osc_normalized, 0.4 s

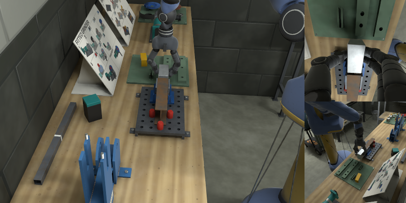R 371 -645 95, 0 0 -100, -80 59 0, 39, tips 0 -30 176, 15 31 178, -15 31 178. Camera 1110 359 868, -45 -66 -61, -84 54 3

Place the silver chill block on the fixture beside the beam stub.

[0.011, 0.021, -0.033, 0.031, -0.008, -0.001, 0.69, 0.000, 0.000, 0.000, 0.000, 0.000, 0.000, 0.000, 0.000, 0.000]
